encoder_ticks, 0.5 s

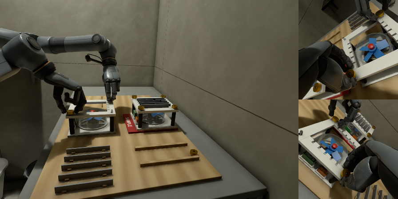R joints 56 34 -65 116 29 -89 74, 532 38 937, 1 -2 -100, 98 17 1, 23, tips 16 27 124, 25 68 124, 6 66 125, -13 41 58. L joints 62 48 -48 70 101 -74 -53, 671 180 937, 1 2 -100, -18 98 2, 25, tips 17 -27 124, 25 -68 125, 6 -67 125, -13 -41 58. Torso joints 636. Base. Camera 634 -574 1171, 27 91 -31, 96 -26 7
2683,2439,1310,3366,2379,1041,2885,23,16,27,124,25,68,124,6,66,125,-13,41,58,2757,2598,1501,2847,3198,1210,1444,25,17,-27,124,25,-68,125,6,-67,125,-13,-41,58,636,0,0,2048

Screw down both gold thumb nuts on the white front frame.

2713,2569,1359,3340,2786,1378,2189,25,17,26,124,25,67,124,6,68,125,-13,40,63,2656,2709,1442,3160,2740,1393,2335,27,17,-25,123,25,-68,125,6,-67,125,-13,-40,65,637,0,0,2048
